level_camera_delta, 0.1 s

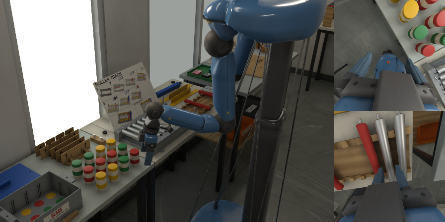R 354 1012 2243, 0 100 0, 58 0 81, 33. L -76 934 1344, -17 99 -3, -19 0 98, 94. Base. Camera 1081, 1 47 88, 100 -2 0

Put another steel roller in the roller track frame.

R500528499500500500500 L500500500 B500500500
